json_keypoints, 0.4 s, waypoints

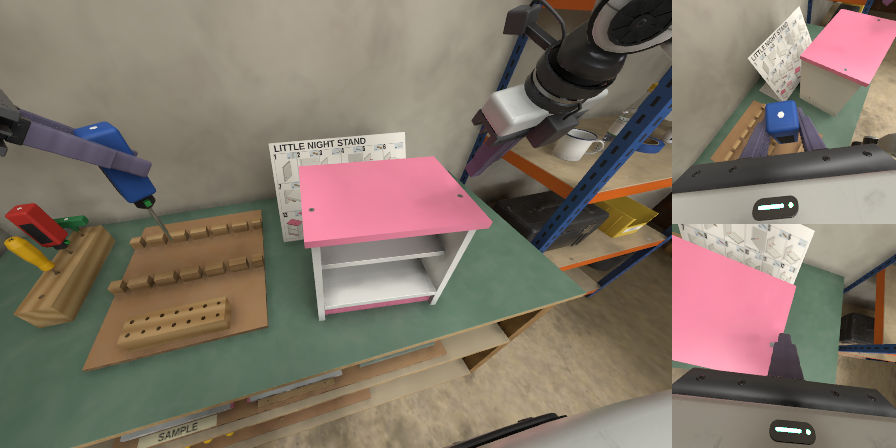R 461 -362 356, 46 -14 -88, 2 -99 17, 0. L 551 190 399, 41 -56 -72, -81 -59 0, 42. Base. Head -15 43. Camera 150 -21 585, 70 -19 -69, -26 -97 0
{"right": {"points": [405.4, -346.0, 461.6, 460.5, -352.5, 354.7, 461.0, -372.2, 358.0]}, "left": {"points": [502.2, 257.2, 485.8, 526.0, 171.7, 399.4, 575.9, 207.8, 399.3]}, "base": [0.0, 0.0, 0.000], "head": [-0.260, 0.758]}

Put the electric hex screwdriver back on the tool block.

{"right": {"points": [404.9, -346.0, 461.6, 460.0, -352.6, 354.8, 460.5, -372.3, 358.1]}, "left": {"points": [513.4, 375.8, 435.8, 568.4, 308.4, 349.2, 596.8, 351.4, 349.1]}}
